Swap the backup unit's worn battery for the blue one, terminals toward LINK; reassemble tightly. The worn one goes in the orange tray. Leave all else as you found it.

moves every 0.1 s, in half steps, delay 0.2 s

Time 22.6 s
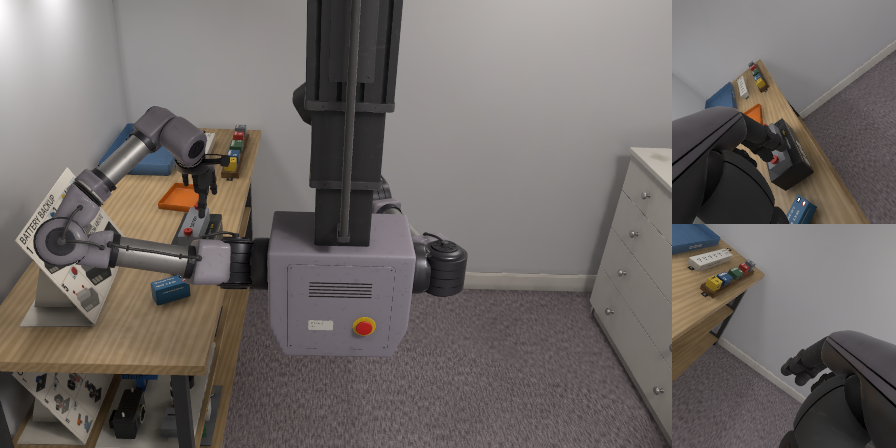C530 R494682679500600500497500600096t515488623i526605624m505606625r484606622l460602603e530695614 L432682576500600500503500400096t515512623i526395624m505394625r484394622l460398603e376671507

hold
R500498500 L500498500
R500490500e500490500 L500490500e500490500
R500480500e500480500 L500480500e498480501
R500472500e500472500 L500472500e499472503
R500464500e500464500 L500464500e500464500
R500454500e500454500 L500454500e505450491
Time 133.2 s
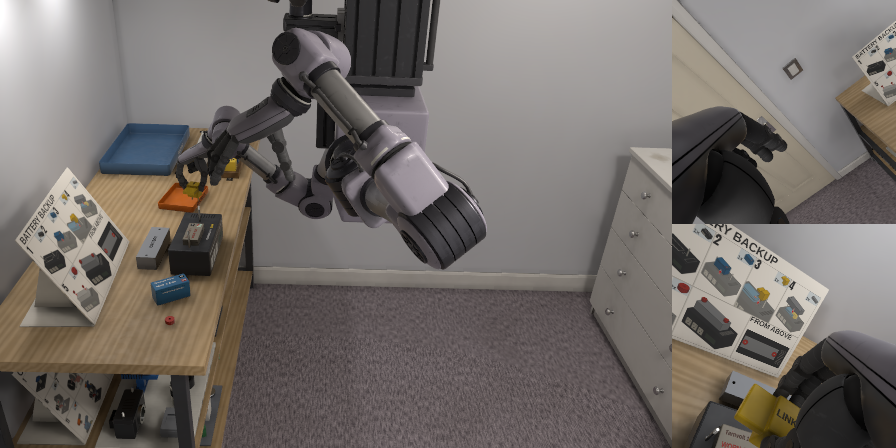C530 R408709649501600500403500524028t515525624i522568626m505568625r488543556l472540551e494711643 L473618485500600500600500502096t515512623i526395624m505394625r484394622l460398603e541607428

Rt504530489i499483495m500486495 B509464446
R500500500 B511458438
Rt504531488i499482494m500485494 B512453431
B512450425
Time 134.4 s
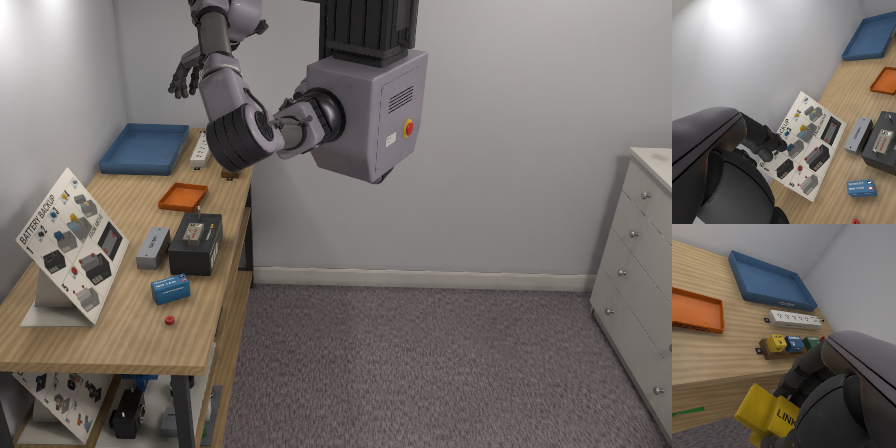C530 R471708755500600500431500573028t515525624i522568625m505568625r488543556l472540551e541711704 L437618582500600500585500447096t515512623i526395624m505394625r484394622l460398603e464607497

B509464446
B508469453
B507476464
B505483474
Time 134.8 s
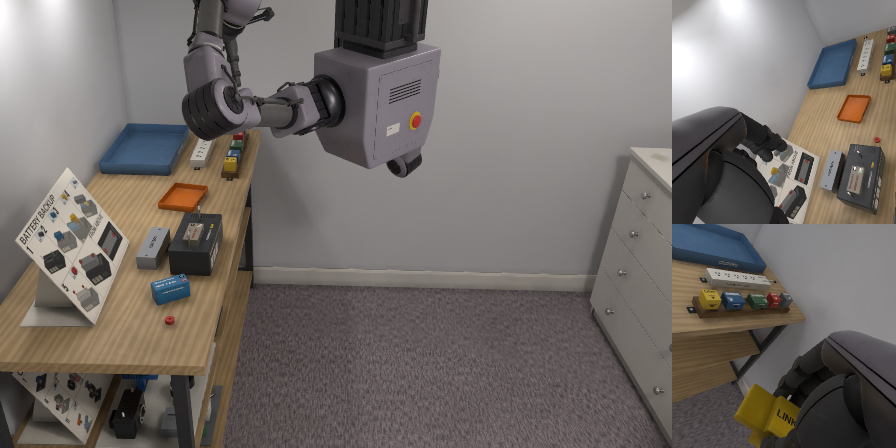C530 R503709780500600499446500584028t515525624i522568625m505568625r488543556l472540551e562711717 L438618616500600500574500433096t515512623i526395624m505394625r484394622l460398603e449607528

B502491486
hold
hold
hold
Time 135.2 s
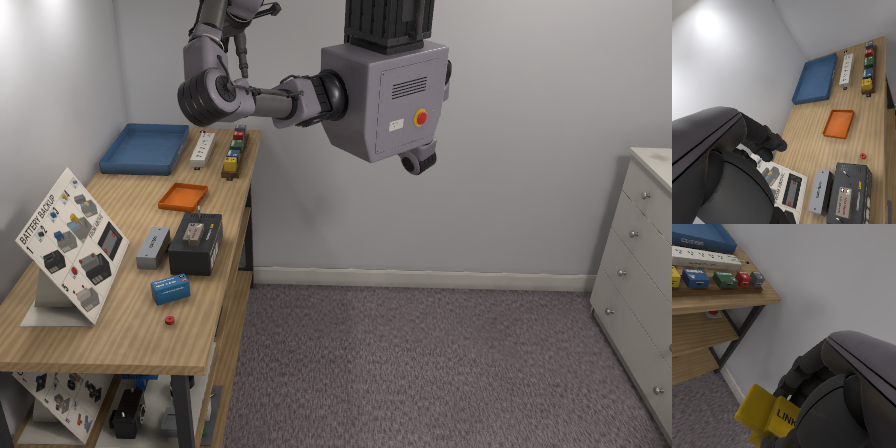C530 R519708789500600500453500588028t515525624i522568625m505568625r488543556l472540551e572711721 L440618631500600500568500427096t515512623i526395624m505394625r484394622l460398603e444607542

hold
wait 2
L502502504501500497500
L504504509501500493500
L507506515503498488500
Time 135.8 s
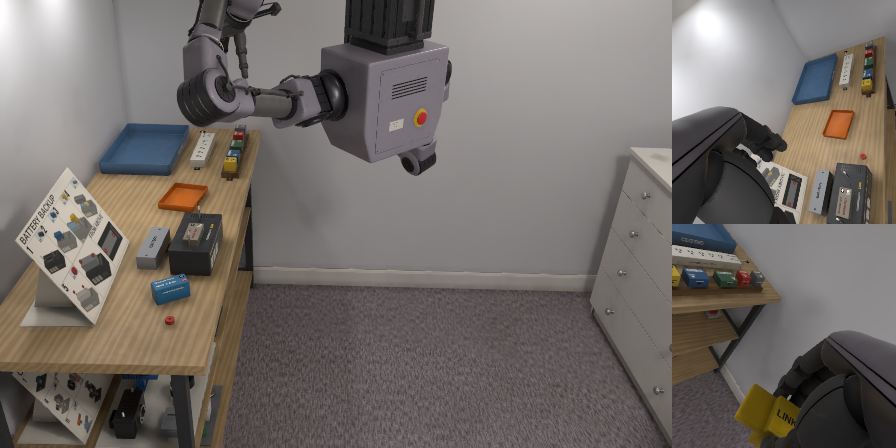C530 R519709789500600500453501588028t515525624i522568625m505568625r488543556l472540551e572711721 L440618630500600500568500427096t515512623i526395624m505394625r484394622l460398603e444607542

L511506519506498484500
L514508525508498479500
L518510529509496472500
L520510535509494467500
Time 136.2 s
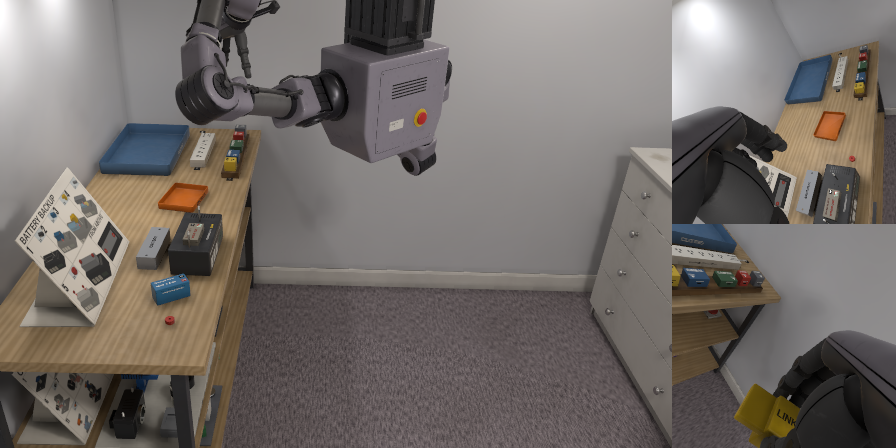C530 R519709789500600500453501588028t515525624i522568625m505568625r488543556l472540551e572711721 L442619633508600502569496427096t515512623i526395624m505394625r484394622l460398603e443606543

L524510542508492461500
L526510543510490456500
L528508546510486449500
L528506551509482443500
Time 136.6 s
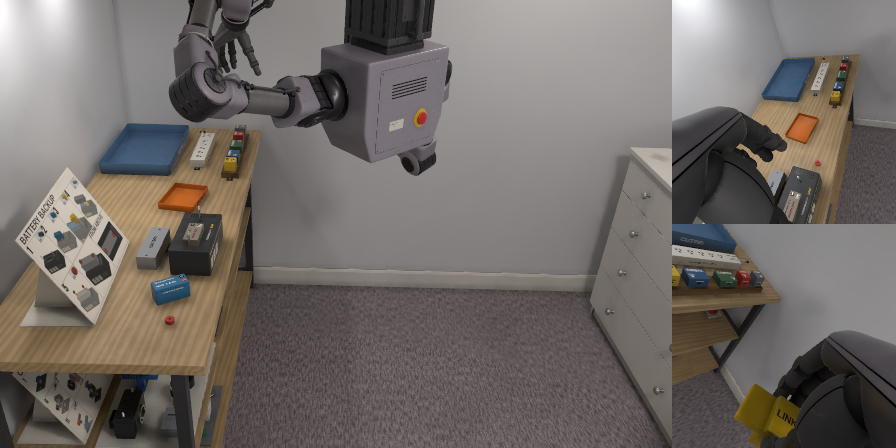C530 R519709789500600500453501588028t515525624i522568625m505568625r488543556l472540551e572711721 L447621641530595509569485430096t515512623i526395624m505394625r484394622l460398603e439605545

L526502552505478436500
L523500555505474429500
L517498556501470427500
L510496559496466420500
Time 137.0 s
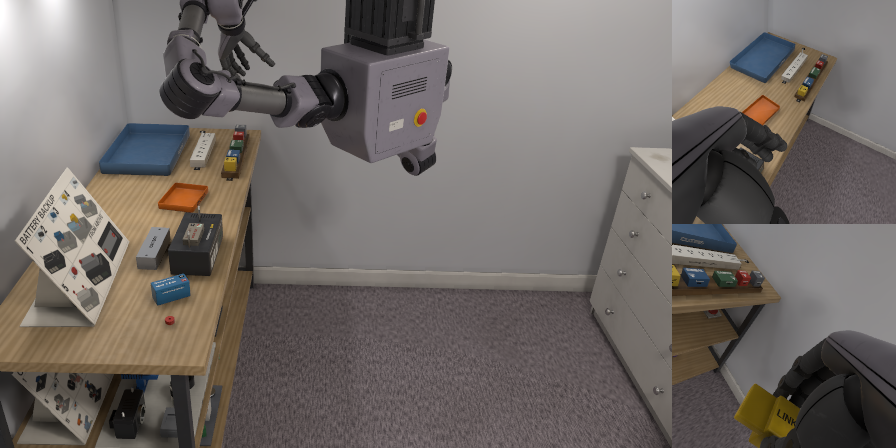C530 R519709789500600500453501588028t515525624i522568625m505568625r488543556l472540551e572711721 L454622652564574520566460436096t515512623i526395624m505394625r484394622l460398603e433606550

L500496562491460414500
L488500565487454409500
L475504565482452405500
L459514563476450401500
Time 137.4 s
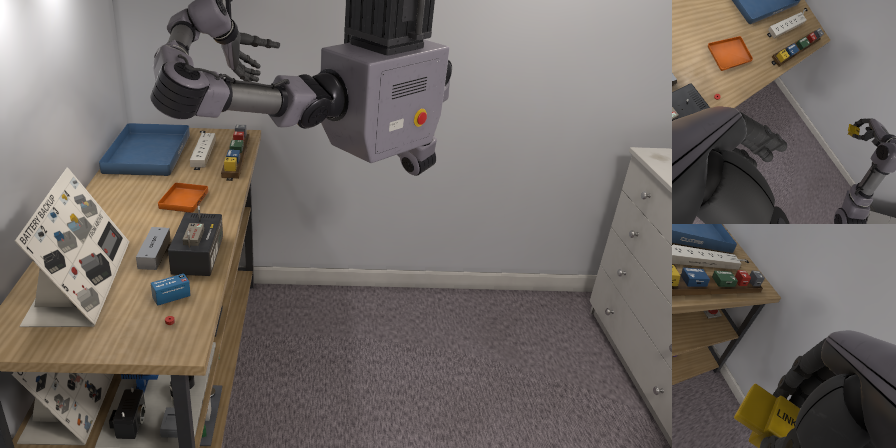C530 R519709789500600500453501588028t515525624i522568625m505568625r488543556l472540551e572711721 L457620665587530538546425452096t515512623i526395624m505394625r484394622l460398603e426609555

L442528565470446397500
L427546562465442395500
L410566557459436389500
L388584552460428380500
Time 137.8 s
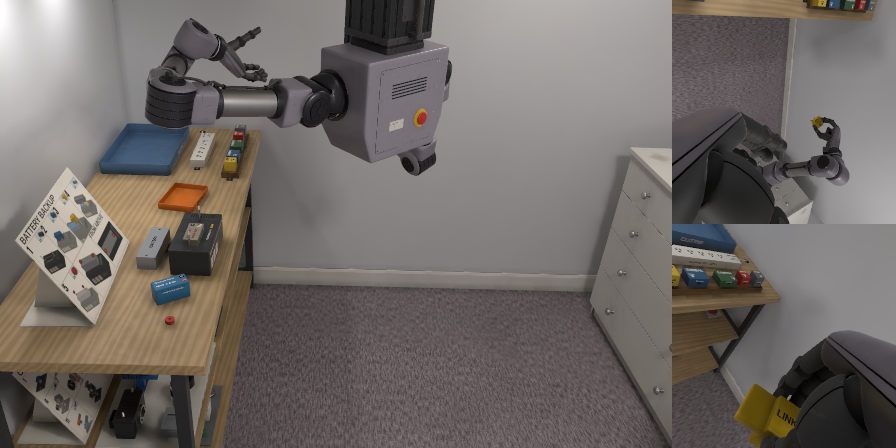C530 R519709789501600500453501588028t515525624i522568625m505568625r488543556l472540551e572711721 L448620679570479568495403475096t515512623i526395624m505394625r484394622l460398603e420618559

L365592541466418379500
L356586523476414392500
L354574504488412408500
L367562484495418427500
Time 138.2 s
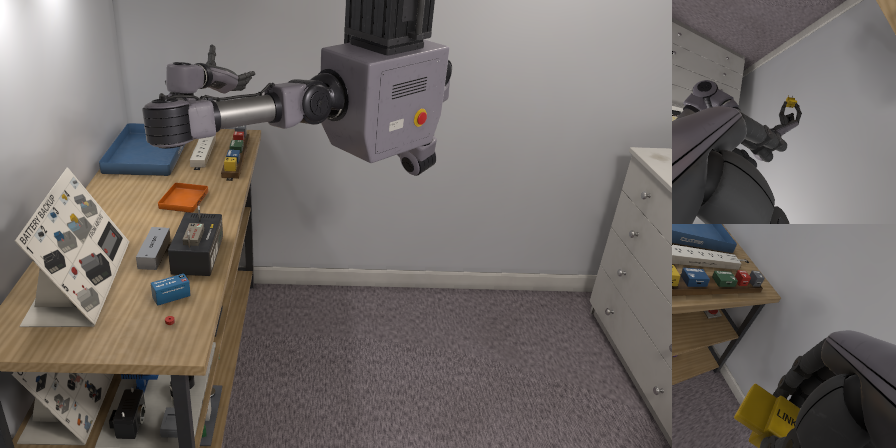C530 R519709789500600500453501588028t515525624i522568625m505568625r488543556l472540551e572711721 L423636691502468595431431478096t515512623i526395624m505394625r484394622l460398603e418631560

L381558471496424438500
L394560461495428443500
L411568455494432443500e532588507
L436578452491440442500e530592513
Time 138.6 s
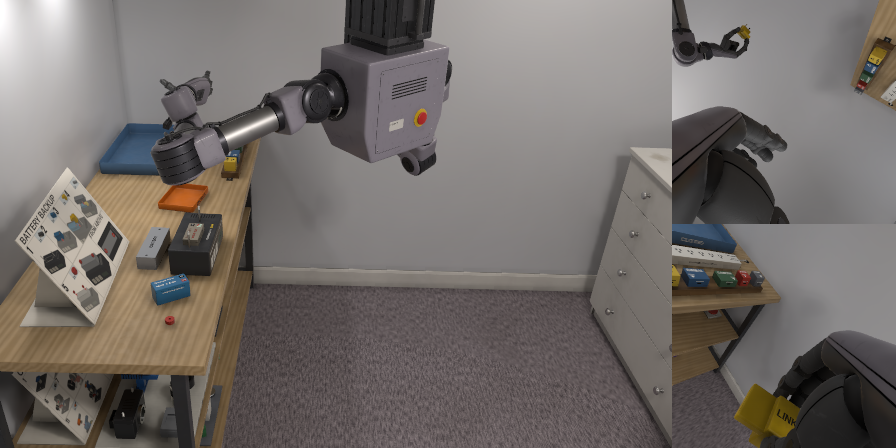C530 R519709789500600500453500588028t515525624i522568625m505568625r488543556l472540551e572711721 L392651688436492577427473437096t515512623i526395624m505394625r484394622l460398603e423649557

L458588451490446441500
L481594454486452441500
L502598457483456440500
L525596464481464440500
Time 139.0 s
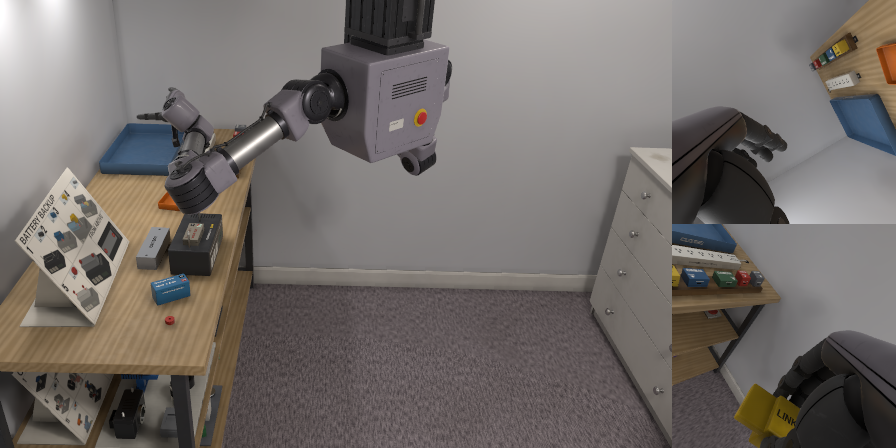C530 R519708789500600500453500588028t515525624i522568625m505568625r488543556l472540551e572711721 L377669677414528542454495411096t515512623i526395624m505394625r484394622l460398603e429666559

L538590469480472443500
L549584473480474443500
L559574479483474444500
L558562486486470447500
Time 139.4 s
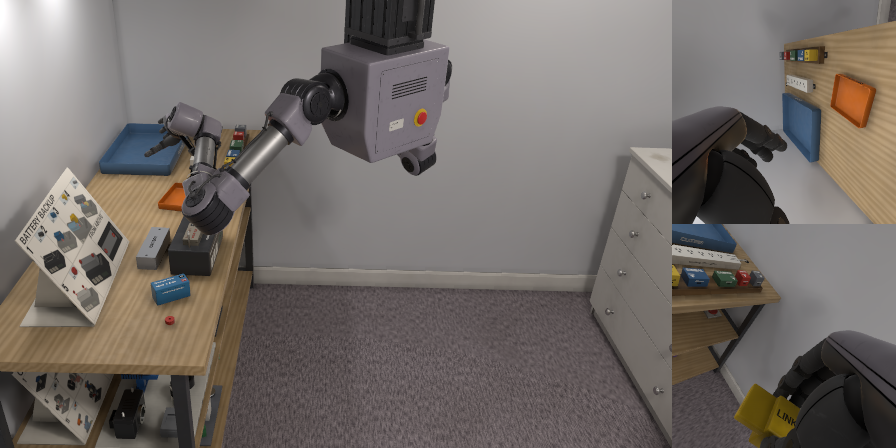C530 R519709789500600500453500588028t515525624i522568625m505568625r488543556l472540551e572711721 L380689668424563517476498403096t515512623i526395624m505394625r484394622l460398603e436683566

L547548492493462451500
L533536500499452454500
L515522504503444463500
L499512512508438470500
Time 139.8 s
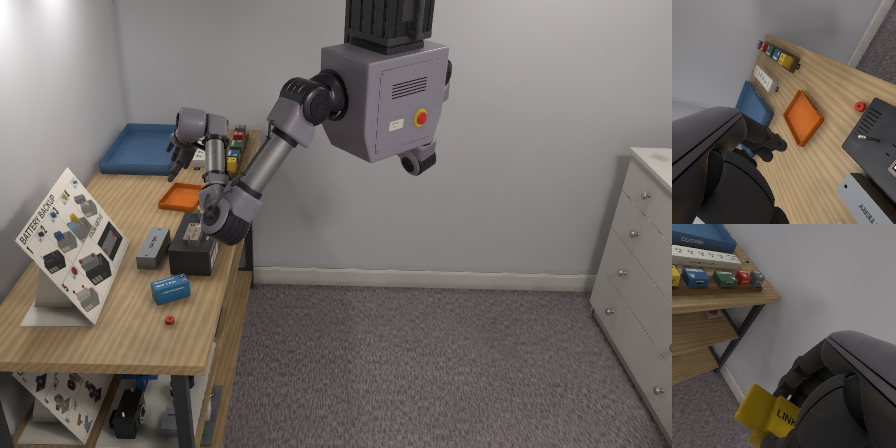C530 R519709789500600500453500588028t515525624i522568625m505568625r488543556l472540551e572711721 L394706664457590495498493400096t515512623i526395624m505394625r484394622l460398603e443697578

L489504514511434477500
L482498513514438483500
L480498514514442487500
L479498512513448490500
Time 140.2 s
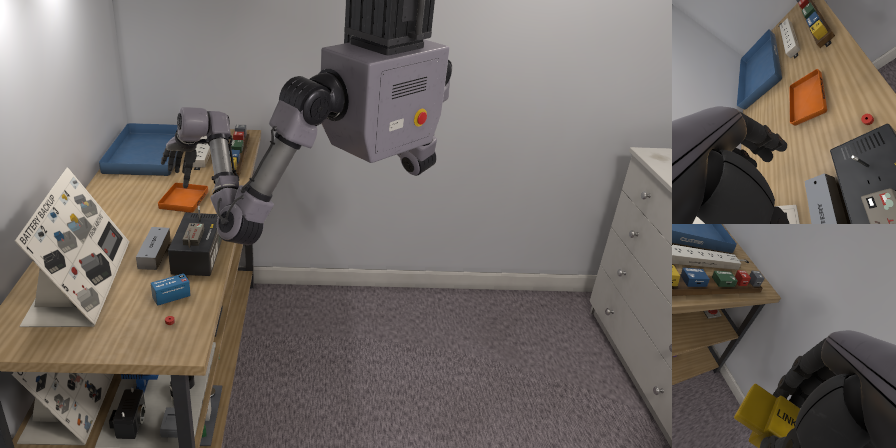C530 R519709789500600500453500588028t515525624i522568625m505568625r488543556l472540551e572711721 L396710665484598488539495408096t515512623i526395624m505394625r484394622l460398603e449707594

L484496512513456494500
L486496509509460496500
L488496508507468497500
L490496507507474497500
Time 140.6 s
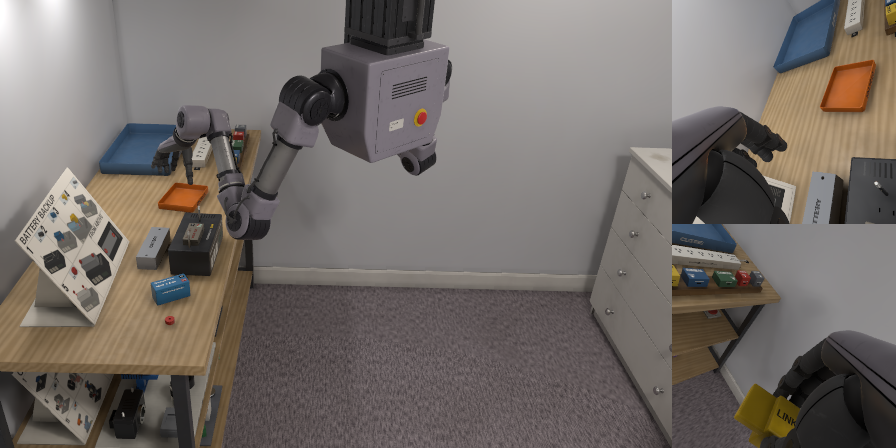C530 R519709789500600500453500588028t515525624i522568625m505568625r488543556l472540551e572711721 L393709668497600494570498429096t515512623i526395624m505394625r484394622l460398603e452710604

L491496504506480499500
L497498503504488500500
L499500503502494499500
hold
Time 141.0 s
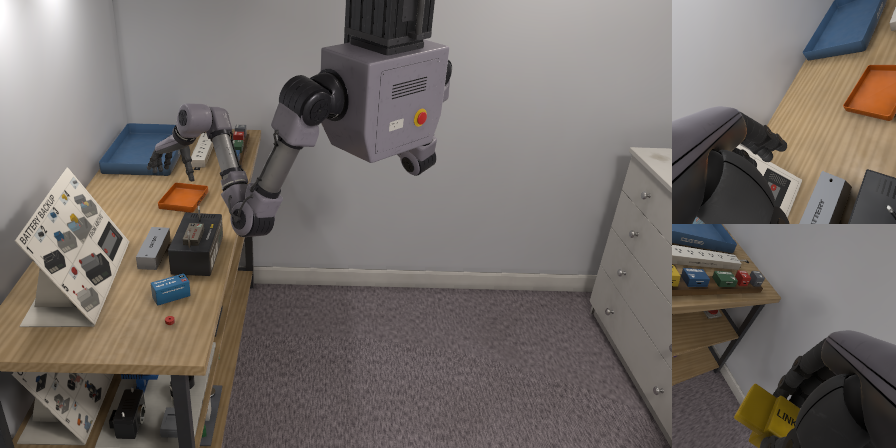C530 R519709789500600500453500588028t515525624i522568625m505568625r488543556l472540551e572711721 L391709669500600499583500445096t515512623i526395624m505394625r484394622l460398603e454711610

hold
hold
hold
hold
hold
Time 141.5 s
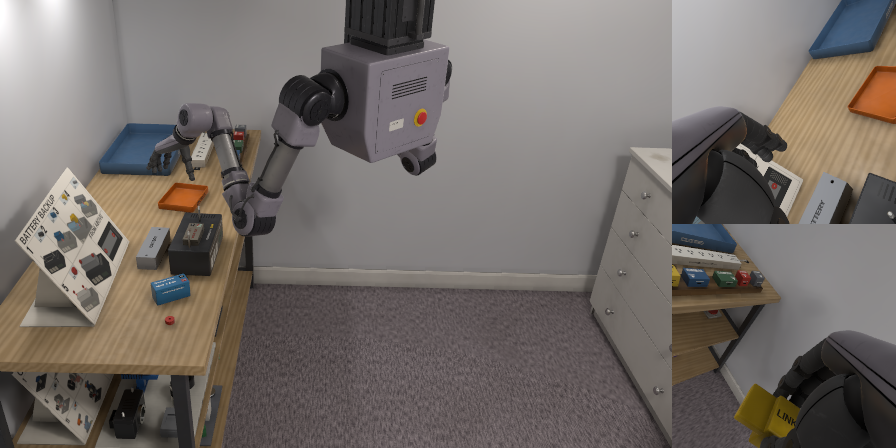C530 R519709789500600500453501588028t515525624i522568625m505568625r488543556l472540551e572711721 L390708670500600500585500447096t515512623i526395624m505394625r484394622l460398603e454711611

Lr501516501l501505502
Lr504544492l506528506
Lr505561465l512557490
Lr503546448l511557461
Lr501520459l506531454
Ll501505471
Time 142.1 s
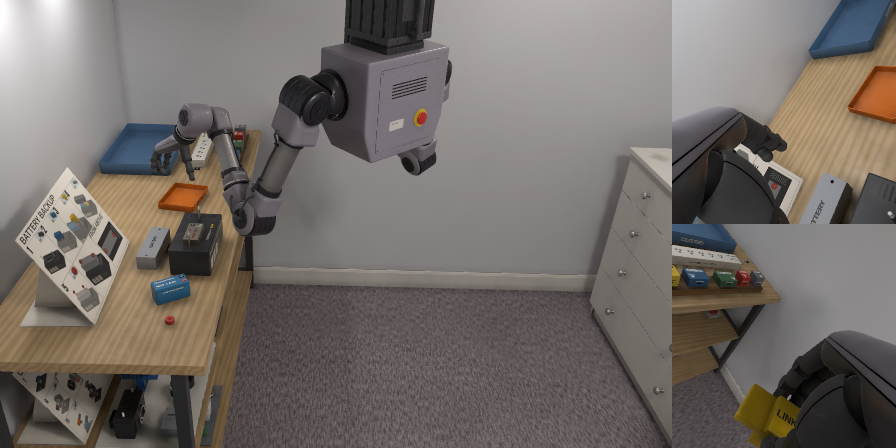C530 R519709789500600500453501588028t515525624i522568625m505568625r488543556l472540551e572711721 L390709670500600500585500447096t515512623i526395624m505394625r488441611l467431608e454711611

Lr500501494l500500491
L502502499t500499500i500501500m500501500r500499496l500500496
L508516490500490500500t500496501i500504501m500505500
L520536477500476500500t500493501i499507501m500508500r500499498
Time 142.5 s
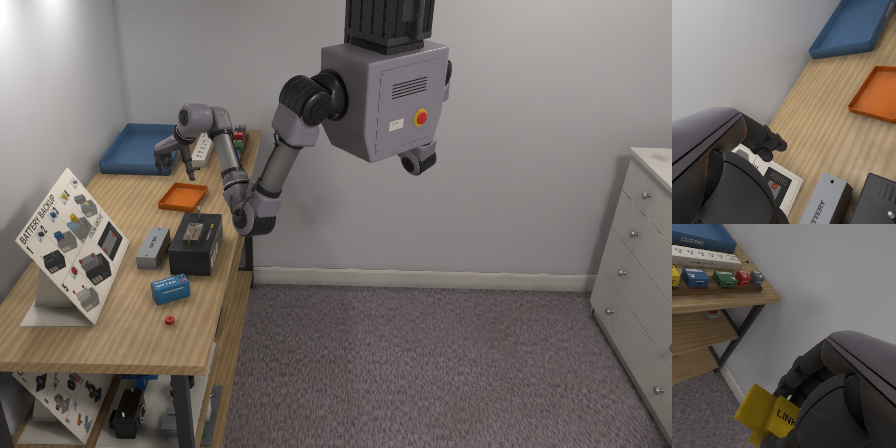C530 R519709789500600500453501588028t515525624i522568625m505568625r488543556l472540551e572711721 L390709670500600500585500447096t515512623i526395624m505394625r489461569l473462563e455711611

L536562463500462500500t500491501i499509501m500510500l500500499
L547580454500452500500t500490500i499510500m500510500
L545594455500448500500t500489500i499510500m500510500
L534596464498450501500t500489500i499510500m500511500
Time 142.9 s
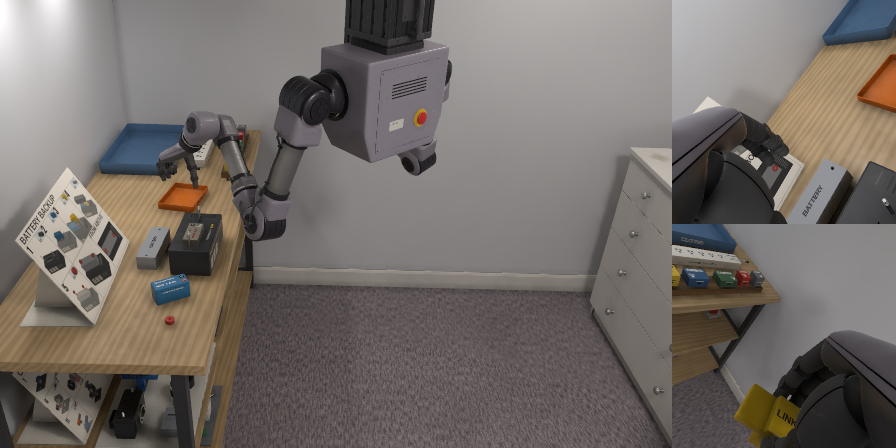C530 R519709789500600500453501588028t515525624i522568625m505568625r488543556l472540551e572711721 L394715666500600500592500460088t515505624i525403626m505402625r489460566l473463560e464715610

L519584478498460501500t500488500i500505500m500506499r500500499l500500499
L509568491498472501500t500499500i500499500m500501500r500501500l500499500
L501542497498486501500t500499500i500501500m500501500r500500501
L500516500500494500500t500501500r500500501
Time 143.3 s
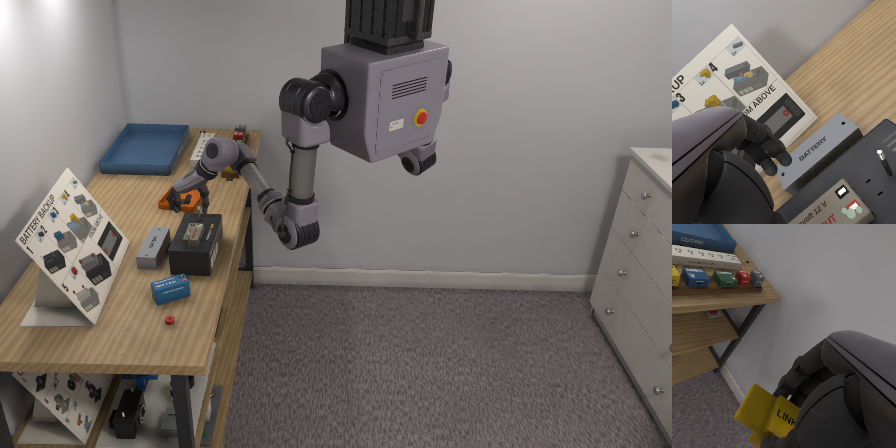C530 R519709789500600500453501588028t515525624i522568625m505568625r488543556l472540551e572711721 L402734658500600500600500494062t515491624i524415626m505414625r489460566l473463559e485718610

hold
L500500500l500501500
hold
L500516500
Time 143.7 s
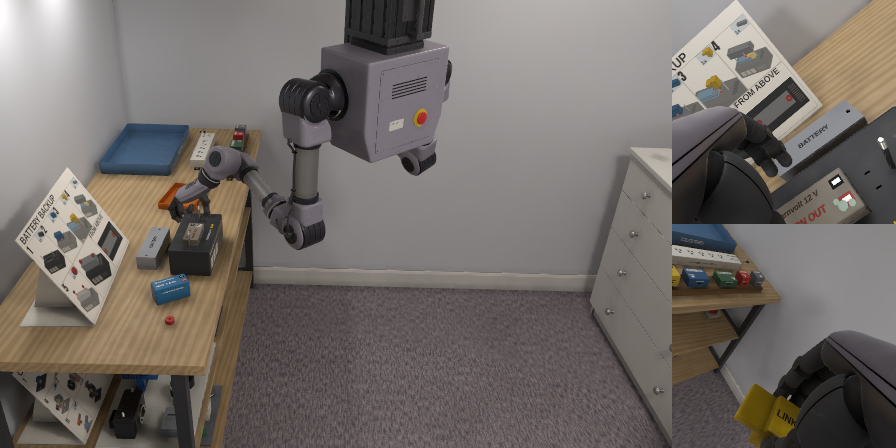C530 R519709789500600500453501588028t515525624i522568625m505568625r488543556l472540551e572711721 L402739658500600500600500501061t515491624i524415626m505415625r489460567l473462560e487718610

L500536500
L500546500
L500544500
L500540500
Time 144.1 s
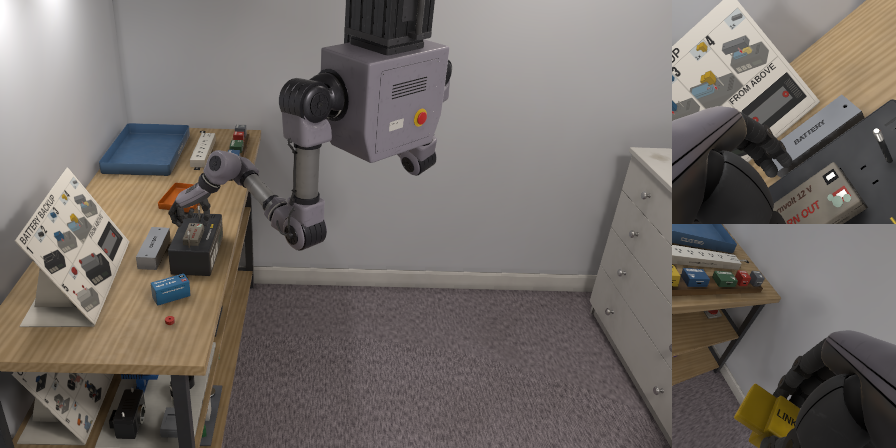C530 R519709789500600500453501588028t515525624i522568625m505568625r488543556l472540551e572711721 L402744658500600500600500501060t515491624i524415626m505415625r489460567l473463560e488718609

L500536500
L500524500
L500510500500498500500
hold
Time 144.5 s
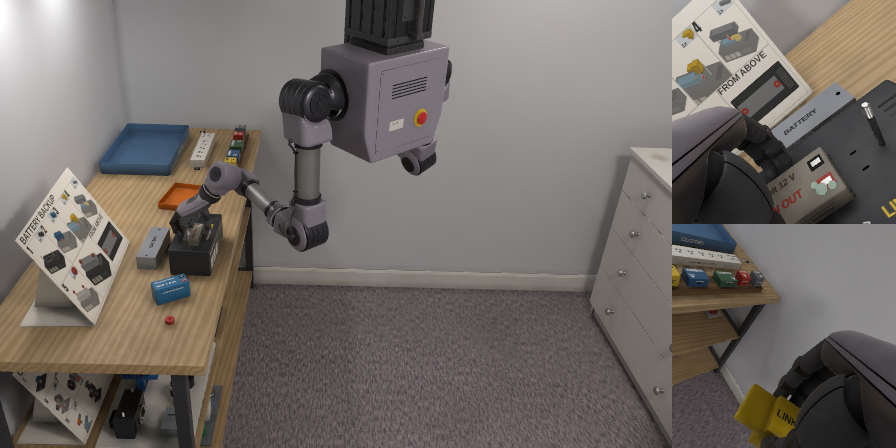C530 R519709789500600500453501588028t515525624i522568625m505568625r488543556l472540551e572711721 L402752658500600500600500501060t515491624i524415626m505415625r489460567l473463560e490718608

Lt500499500m500501500
Lt500496500i500504500m500504500
Lt500492500i499507500m500508500
Lt500490500i499510500m500510500
Lt500489500i499511500m500511500
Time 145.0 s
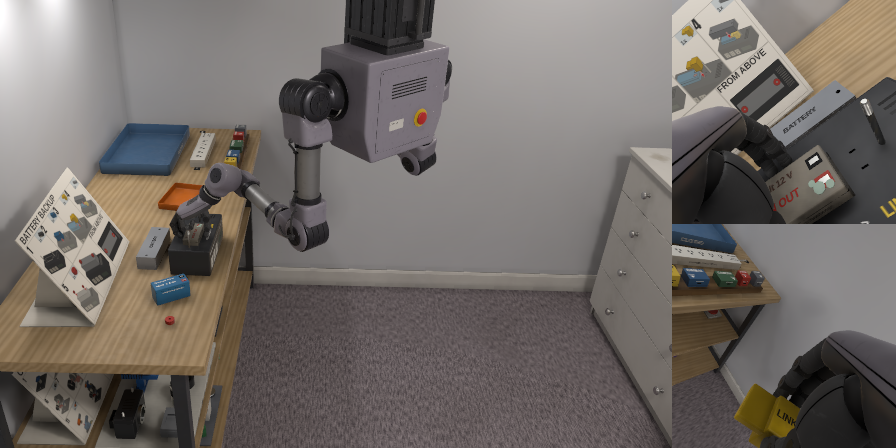C530 R519709789500600500453500588028t515525624i522568625m505568625r488543556l472540551e572711721 L402753658500600500600500501058t515489624i524416626m505417625r489460567l473463560e490718608

Lt500499500i500502500m500501500
Lt501485497i500505499m500506498r500500498l500499498
Lt503468490i499513496m500514494r500500497l500500497
Lt504458484i498520495m500520493r500500497
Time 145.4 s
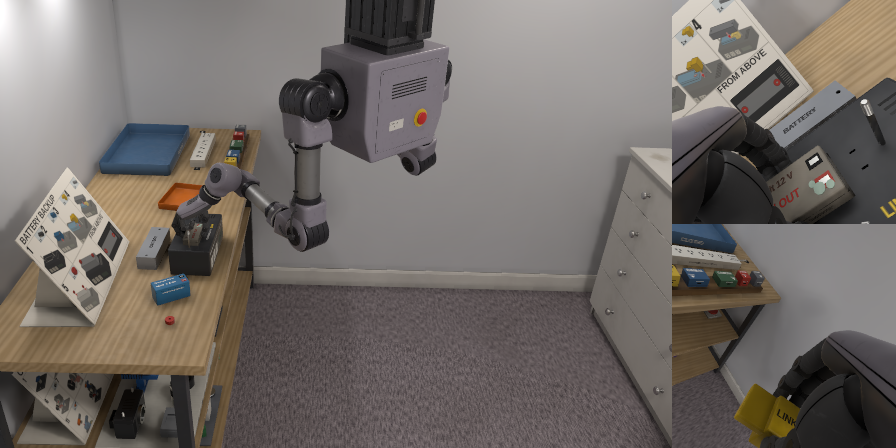C530 R519709789500600500453500588028t515525624i522568625m505568625r488543556l472540551e572711721 L402753658500600500600500501042t515482625i523425626m505425626r489460567l473463560e490718608

Lm500520493r500500497l500500498
Lt504458483i498523494m500523492r500500497l500500498
Lr500500497l500500498
Lr500500497l500500498
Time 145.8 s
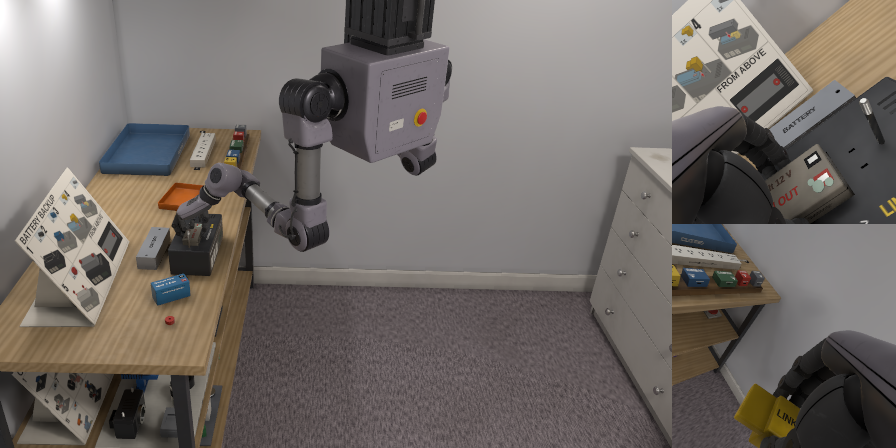C530 R519709789500600500453501588028t515525624i522568625m505568625r488543556l472540551e572711721 L402753658500600500600500501039t515479624i523425625m505425625r489460563l473463557e490718608

hold
Li498522494r500499497l500499498
Lt504459484m500522492l500499498
L499500498t504460484i498521494r500499498
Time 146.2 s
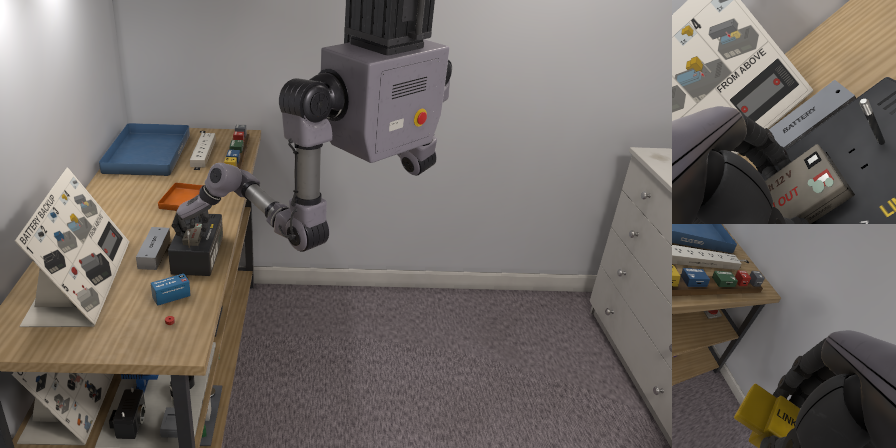C530 R519709789500600500453500588028t515525624i522568625m505568625r488543556l472540551e572711721 L402753658500600500600500501039t515479624i523426625m505426625r489460559l473462554e490718608

Lt504461485i498521495m500521493r500499499l500499498
Li498520495r500499499
Lt504462486r500499499l500499499
Lr500499499l500499500
L499492498t504463486m500520493l500499500
L499472498
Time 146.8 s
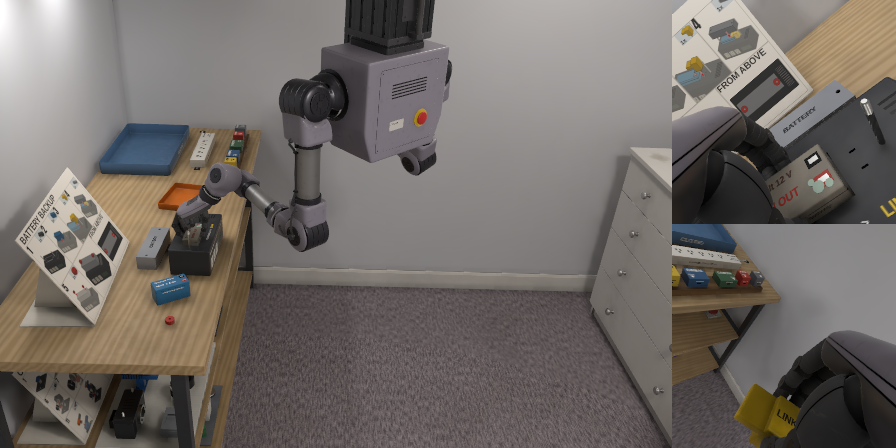C530 R519709789500600500453500588028t515525624i522568625m505568625r488543556l472540551e572711721 L402753658500600500600500501039t515479624i523426625m505426625r488458556l472460551e490718608

L498448501
L498428501
L498418501
L498402501t504464487i499519495
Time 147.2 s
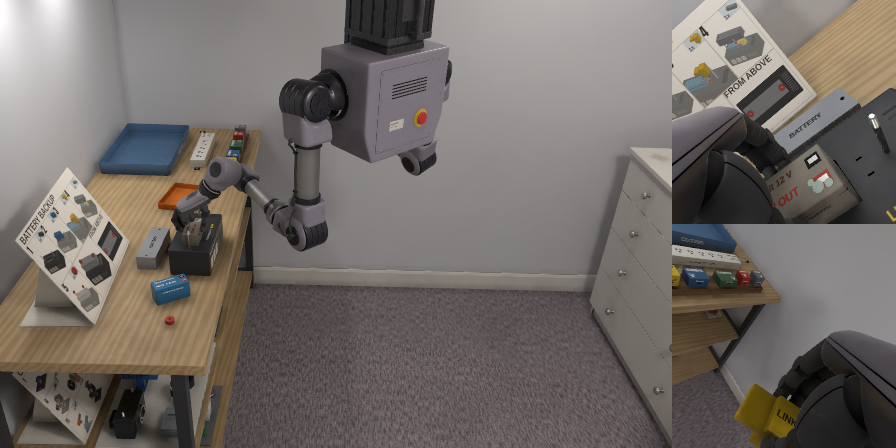C530 R519709789500600500453501588028t515525624i522568625m505568625r488543556l472540551e572711721 L402746657500600500600500501039t515479624i523426625m505426625r488457556l472460551e489718608

L498396501
L498406501
L498434501
L498466501
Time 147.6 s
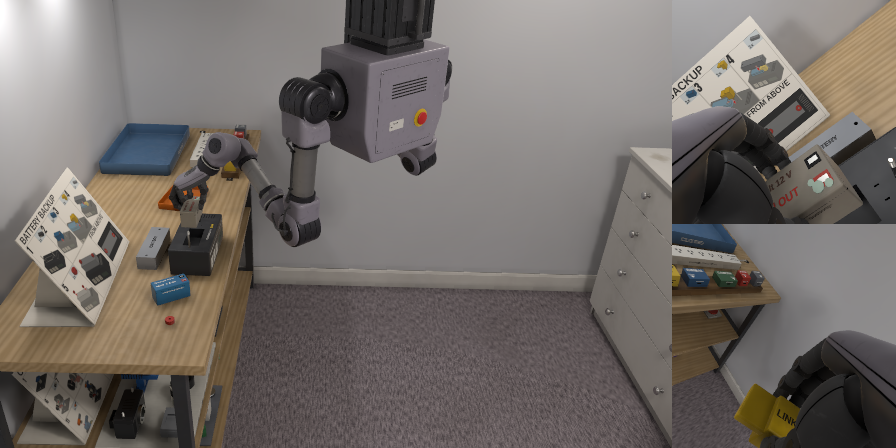C530 R519709789500600500453500588028t515525624i522568625m505568625r488543556l472540551e572711721 L402727657500600500600500501039t515479624i523426625m505426625r488457556l472460551e484718613

hold
L500496500
hold
B501501497
B508505485
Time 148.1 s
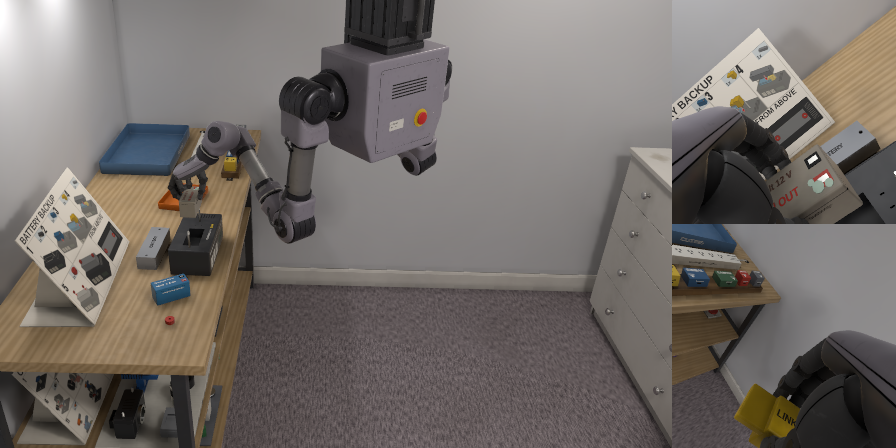C530 R519709789500600500453501588028t515525624i522568625m505568625r488543556l472540551e572711721 L402721657500600500600500501039t515479624i523426625m505426625r488457556l472460551e480717617

B519511467
B529517450
B534519440
B535519439
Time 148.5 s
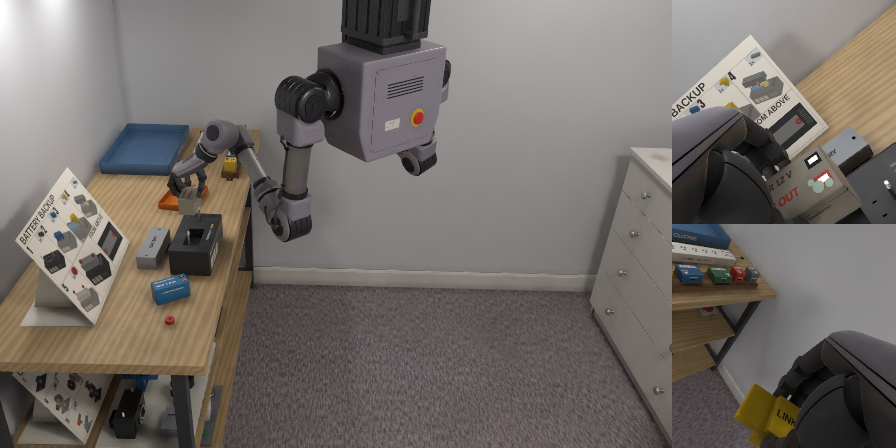C530 R522709790500600500457501590028t515525624i522568625m505568625r488543556l472540551e572711720 L399721664500600500600500497039t515479624i523426625m505426625r488457556l472460551e476717620

B530517447
B522513462
B510506482
hold
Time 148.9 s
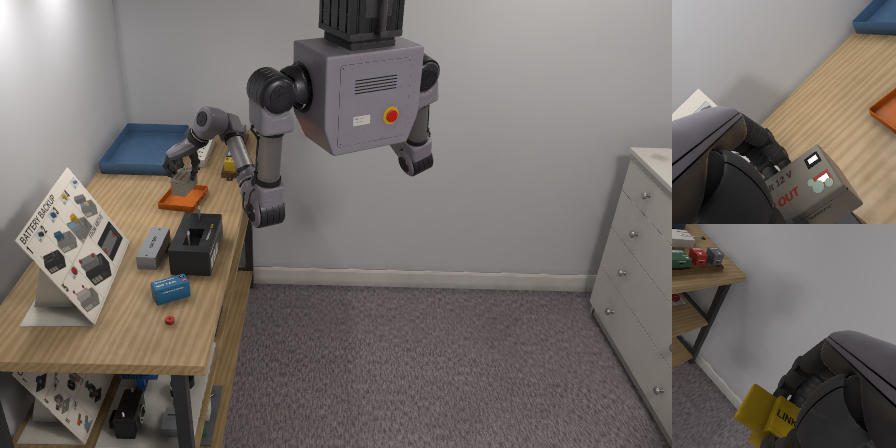C530 R531708796500600500473500596028t515525624i522568625m505568625r488543556l472540551e569711718 L389721692500600500598500480039t515479624i523426625m505426625r488457556l472460551e458717636

hold
hold
hold
hold
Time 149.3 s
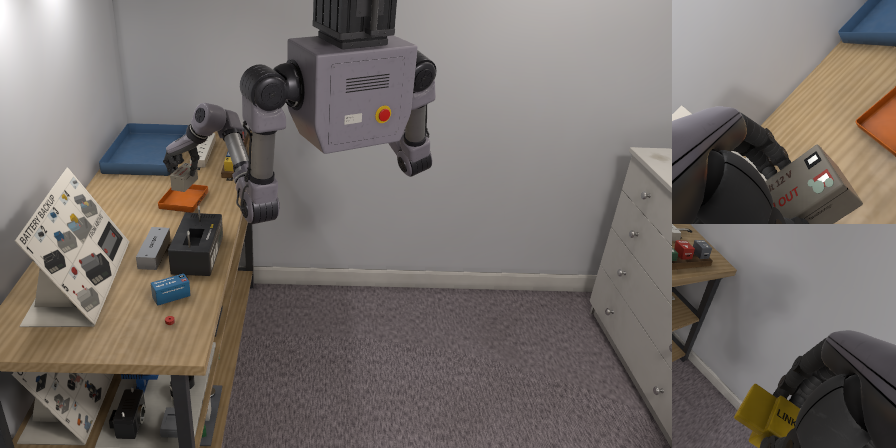C530 R533709797500600499476501597028t515525624i522568625m505568625r488543556l472540551e569711718 L388721697500600500597499477039t515479624i523426625m505426625r488457556l472460551e455717639

L491504528500506500500
L481514559500510500500
L474524591500516500500
L471528604501518502500
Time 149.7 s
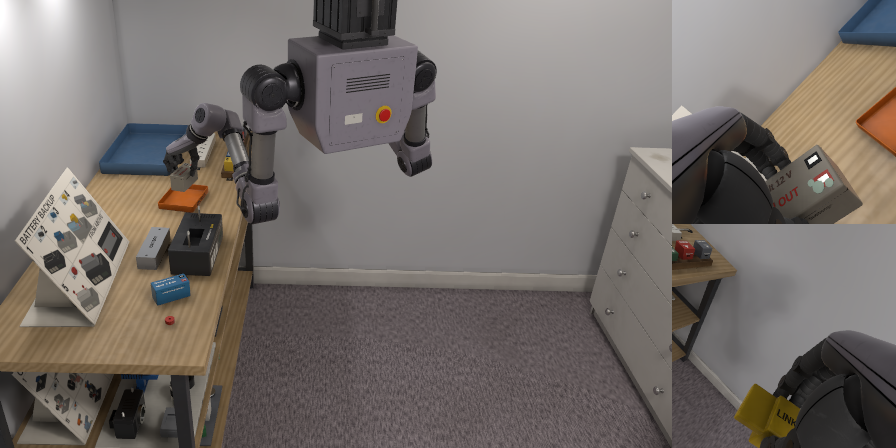C530 R533709796500600499476501597028t515525624i522568625m505568625r488543556l472540551e569711718 L388722699500600500597500476039t515479624i523426625m505426625r488457556l472460551e455717640

L468532612503520501500
L468530612503520501500
L468532612500520500500
L469530614500520500500
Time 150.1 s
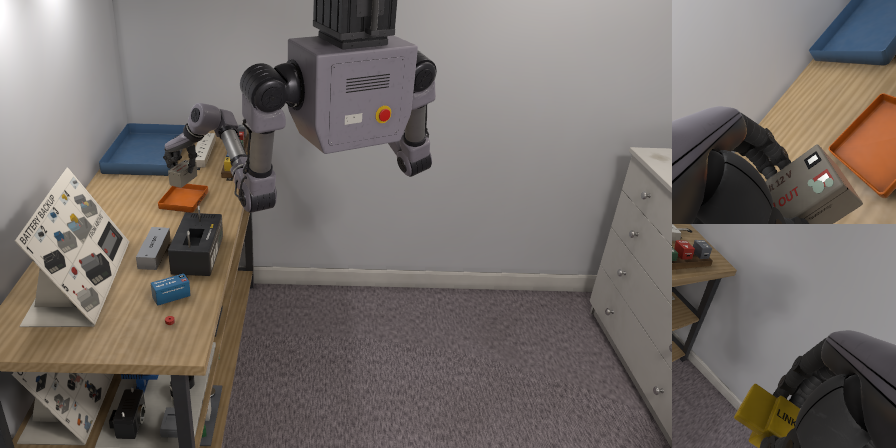C530 R533709797500600500476500597028t515525624i522568625m505568625r488543556l472540551e568711718 L382728719500600500593500464039t515479624i523426625m505426625r488457556l472460551e451715654

L467530614503520501500
L468532612503520501500
L475546589503520501500
L482560566503516501500
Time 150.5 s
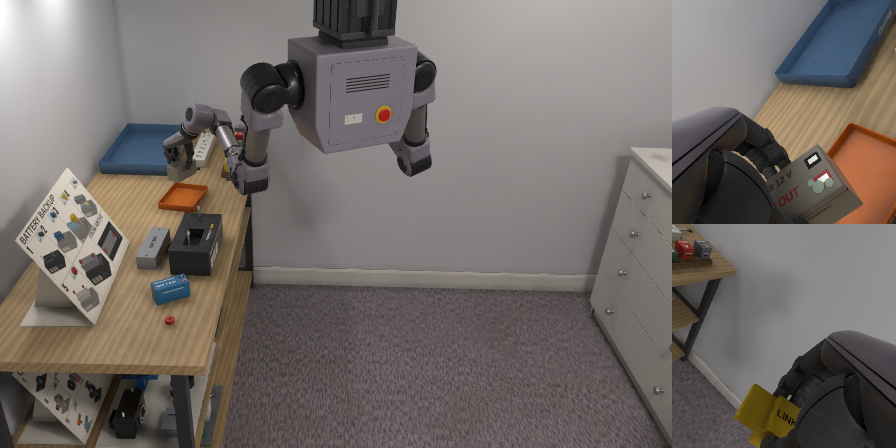C530 R533709797500600500476500597028t515525624i522568625m505568625r488543556l472540551e568711718 L375736743501600499587499451039t515479624i523426625m505426625r488457556l472460551e444708669

L490566535503512501500
L495556513503508501500
L498534501501504502500
L500510500
